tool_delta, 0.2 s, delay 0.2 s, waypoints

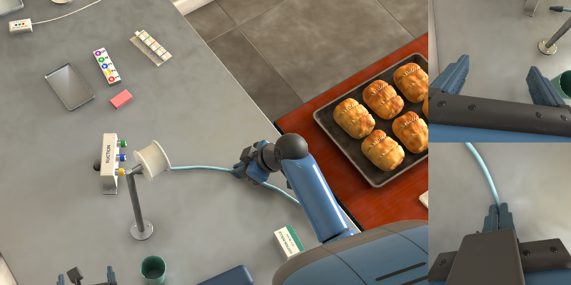R 67 1588 815, -49 85 20, 37 0 93, 6. L -273 1498 505, -21 65 73, 98 8 21, 94. Base. Camera 2426, 0 87 49, 100 0 0

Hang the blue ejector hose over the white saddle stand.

R532500449495504510494 L500500501 B500500500
